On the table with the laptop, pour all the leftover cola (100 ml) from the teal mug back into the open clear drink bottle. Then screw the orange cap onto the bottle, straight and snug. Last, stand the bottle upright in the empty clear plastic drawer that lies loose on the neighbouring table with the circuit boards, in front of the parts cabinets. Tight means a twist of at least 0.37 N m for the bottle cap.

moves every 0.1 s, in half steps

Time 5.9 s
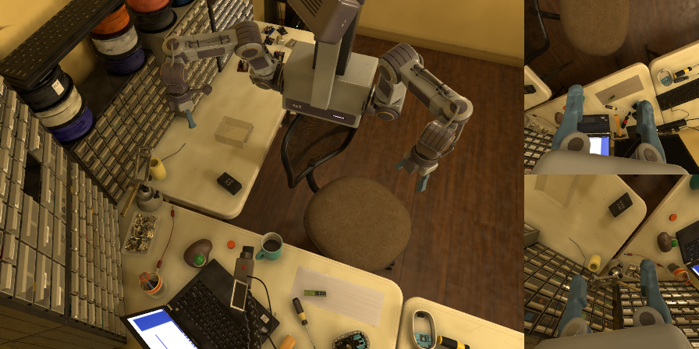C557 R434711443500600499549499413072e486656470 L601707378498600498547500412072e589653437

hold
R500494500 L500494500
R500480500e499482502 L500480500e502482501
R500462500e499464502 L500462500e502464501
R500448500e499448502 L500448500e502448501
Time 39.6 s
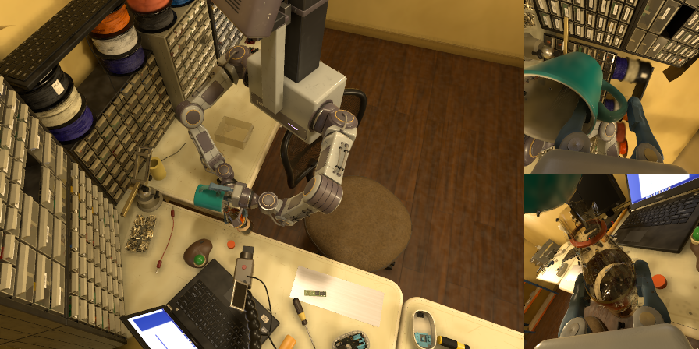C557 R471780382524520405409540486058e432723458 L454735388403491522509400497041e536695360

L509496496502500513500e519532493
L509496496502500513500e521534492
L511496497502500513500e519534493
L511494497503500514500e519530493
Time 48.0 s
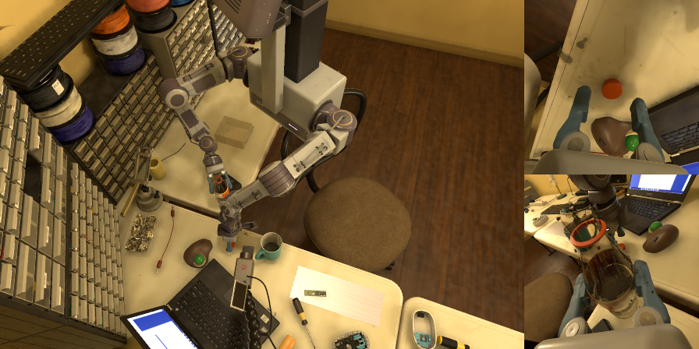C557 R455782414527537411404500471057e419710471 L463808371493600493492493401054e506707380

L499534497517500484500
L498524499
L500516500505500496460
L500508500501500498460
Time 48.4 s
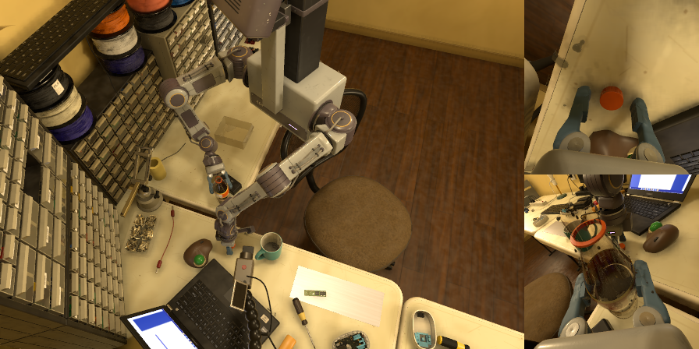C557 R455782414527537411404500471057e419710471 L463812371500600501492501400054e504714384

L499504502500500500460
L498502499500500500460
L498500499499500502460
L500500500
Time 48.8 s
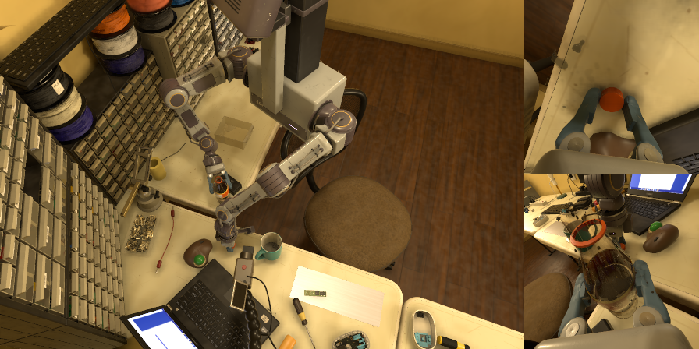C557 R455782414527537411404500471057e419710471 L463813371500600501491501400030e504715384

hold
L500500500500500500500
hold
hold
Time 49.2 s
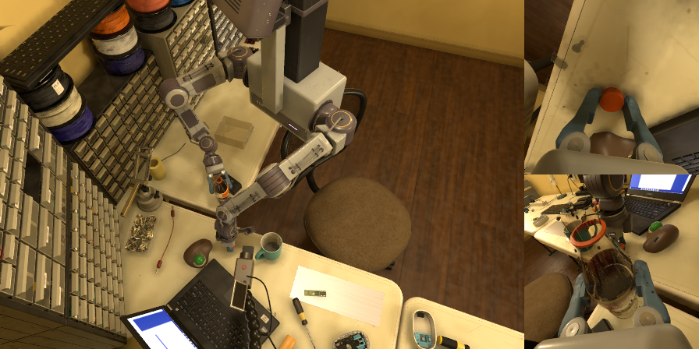C557 R455782414527537411404500471057e419710471 L463813371500600500491500400029e504715384

hold
L500492500
L500482500
L500460500
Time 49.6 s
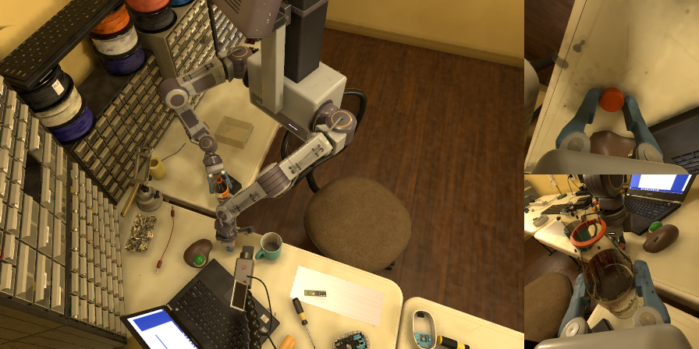C557 R455782414527537411404500471057e419710471 L463812371500600500491500400029e504714383

L500436500500498500500
L500408500500496500500
L502386501501494498500
R503500495499498502500 L501366505501494498500
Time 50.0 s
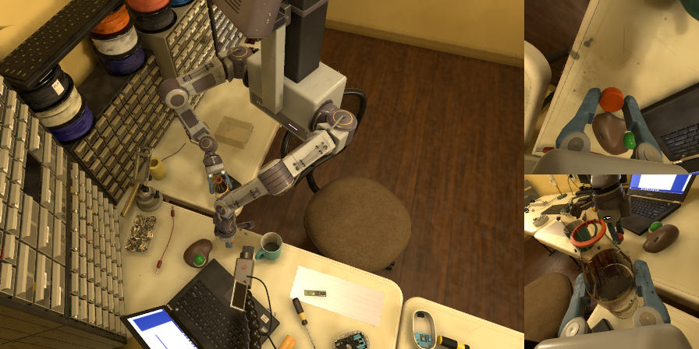C557 R455782414527537411404500471057e419710471 L463800371499600500493500400029e506702380

R510500487499496502500 L501354510501492498500
R520502475500492500500 L503352518501492498500
R531504460500490500500 L506354529501490498500
R543506449500484500500 L511362548501488498500
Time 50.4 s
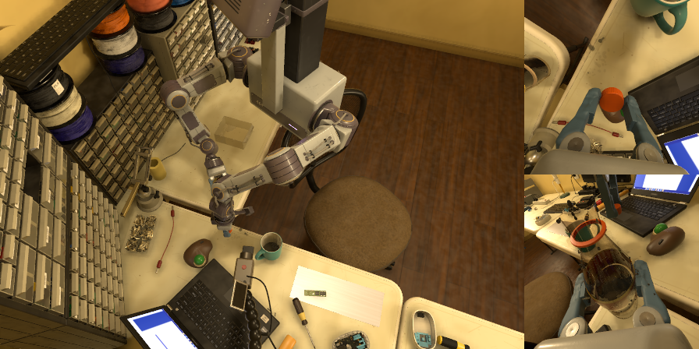C557 R458782410530537412405500467057e421710468 L463777373499600500497500400029e511685378

R551508439500482500500 L514374567501488498500e532404521
R551508439502482501500 L518398583501488498500
R545508445502484501500 L519424593502488497500
R535504458502488501500 L518452595502490497500
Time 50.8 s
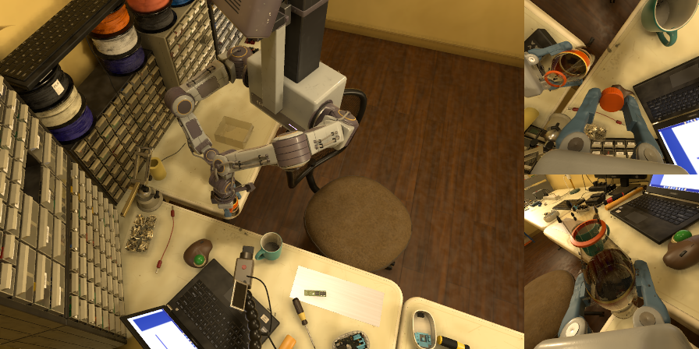C557 R465784401539537416409500458057e426711461 L465759385499600500504500400029e515671381

R525504471500490500500 L515472588501490498500
R515500483 L513486568
L509494547
L505498526
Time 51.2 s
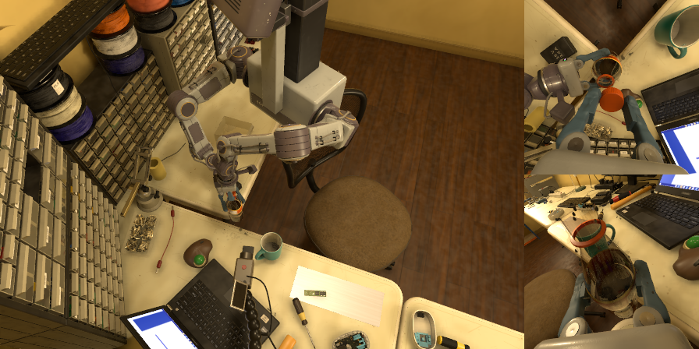C557 R469784397542537417411500455057e428711458 L468756397500600500508500400029e515668384

hold
hold
hold
hold
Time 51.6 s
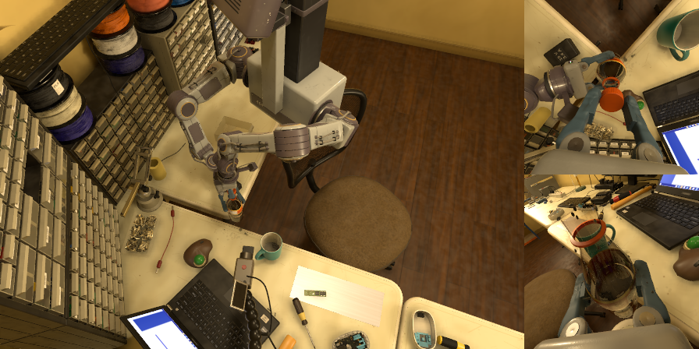C557 R469784397542537417411500454057e428711458 L468756398500600500509500400029e515668384

L500504500
L500510500
L499518502
L499522502
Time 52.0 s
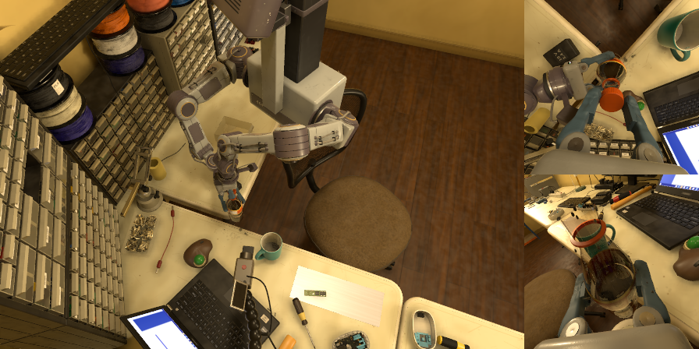C557 R469784397542537417411500455057e428711458 L468757398500600500509500400029e515669384

L497526501
L497528501
L497528501
L500526500500504500500
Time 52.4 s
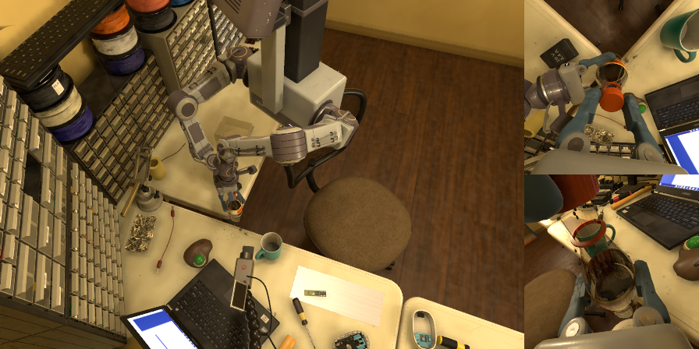C557 R469784397542537417411500455057e428711458 L467761399500600500509500400029e513671383

L500520500500520500500
L500516500500542500500
L500510500500570500500
L500506500500592500500
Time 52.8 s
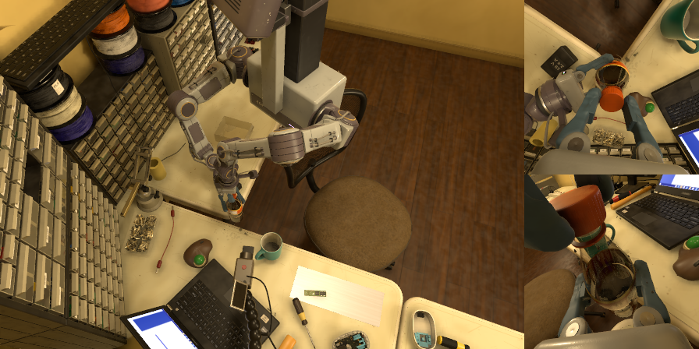C557 R468785397542537417411500455057e428711458 L467764399500600501490501400029e512672384

R500498500500500500500 L500504500499610502500
L500504500499622502500
L500502500499628502500
L500502500499630502500
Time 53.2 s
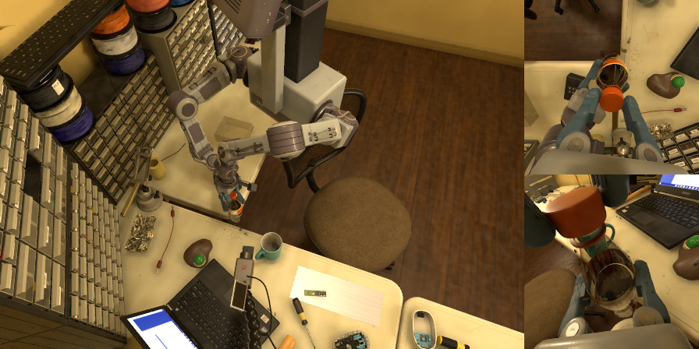C557 R468785397542537417411500455057e428711458 L468764399500600501434501425029e511669387

R500496500 L500502500499626502500
L500502500500624500500
L500502500500624500500
L500502500499626502500
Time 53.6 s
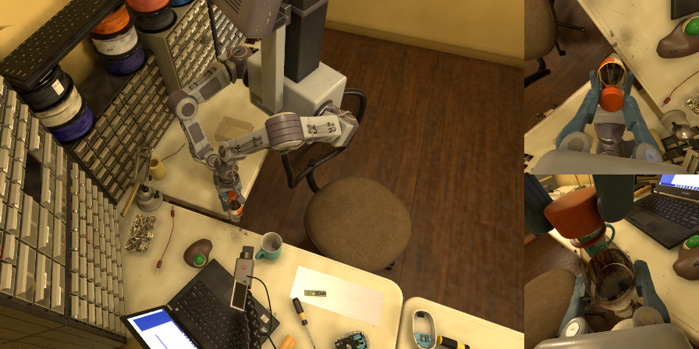C557 R468785397542538417411500455057e428711458 L468764399500600501401500484029e510666392

L500504500499630502500
L500504500499630502500
L500504500500632500500
L500502500500630500500
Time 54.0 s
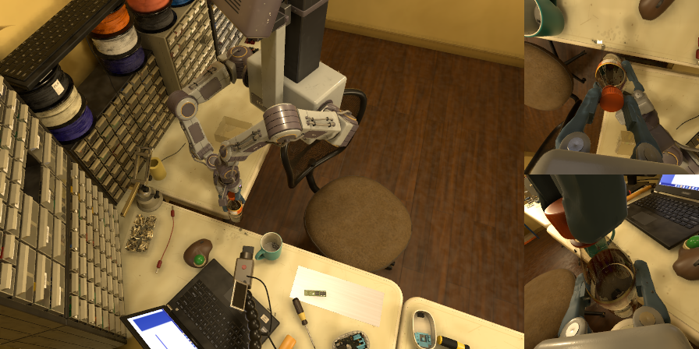C557 R468785397542538417411500455057e428711458 L468764399500600500415500552029e509664396

L500502500500628500500
L500502500500624500500e494496517
L500504500500624500500
L500504500500626500500e497502501
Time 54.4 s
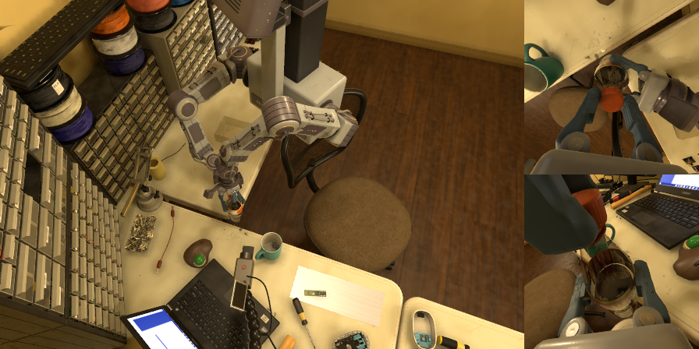C557 R468785397542538417411500455057e428711458 L468764399500600500467500594029e509662400

L500504500500630500500e499502497
L500502500500630500500e500502496
L500502500500628500500e500502496
L500502500500622500500
